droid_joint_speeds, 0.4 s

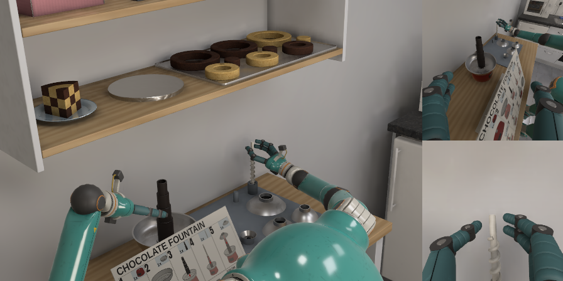R joints 50 58 -26 32 -158 -39 -44, 701 -600 1071, 95 6 31, 7 -100 -1, 35, tips 0 -27 146, 12 26 147, -12 25 146. L joints 57 71 8 120 -67 83 -90, 385 181 1253, 35 -75 -56, -91 -42 0, 126, tips 0 75 145, 12 -74 147, -12 -74 147. Torso joints 476. Base. Camera -709 924 2002, 67 -62 -40, -69 -72 -4

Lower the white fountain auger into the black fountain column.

[0.00, 0.00, 0.00, 0.00, 0.00, 0.00, 0.00, 0.80, 0.000, 0.014, 0.000, 0.000, -0.016, 0.000, 0.000, -0.011, -0.001, 0.00, 0.00, 0.00, 0.00, 0.00, 0.00, 0.00, 0.00, 0.000, 0.000, 0.000, 0.000, 0.000, 0.000, 0.000, 0.000, 0.000, 0.000, 0.000, 0.000, 0.000]
